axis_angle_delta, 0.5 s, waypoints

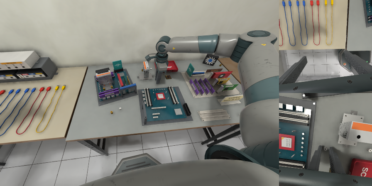R 628 -247 28, 0 0 -100, 100 -10 0, 25. L 426 492 306, 0 0 -100, 3 -100 0, 128. Base. Head -12 52. Camera 128 -14 564, 60 -12 -79, -20 -98 0

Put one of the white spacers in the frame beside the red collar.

right position: 0.0 0.0 -1.4; rotation: -0.17 -0.98 0.06 0.1
left position: 0.0 0.0 0.0
base: 0.0 0.0 0.0
